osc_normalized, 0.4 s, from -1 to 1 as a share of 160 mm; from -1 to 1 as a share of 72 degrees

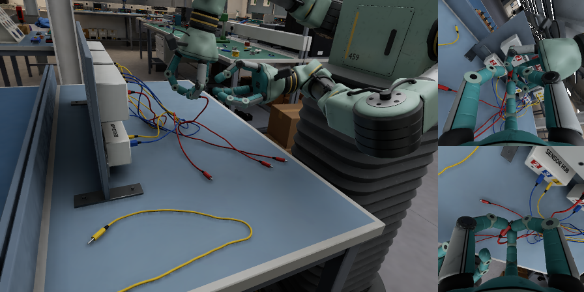R 600 -67 186, 20 -2 -98, 1 -100 2, 6, tips 0 -14 132, 7 5 131, -8 7 131. L 532 -28 213, 99 -14 -9, 9 -2 100, 27, tips 0 21 147, 19 -10 147, -18 -11 147. Base. Camera 818 523 384, -42 -79 -46, -90 43 8

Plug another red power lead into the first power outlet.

[0.000, 0.000, 0.000, 0.000, 0.000, 0.000, 1.00, 0.000, 0.000, 0.000, 0.000, 0.000, 0.000, 0.000, 0.000, 0.000, 0.020, -0.113, -0.051, -0.009, -0.028, 0.030, 0.63, 0.000, 0.000, 0.000, 0.000, 0.000, 0.000, 0.000, 0.000, 0.000, 0.000, 0.000, 0.000]
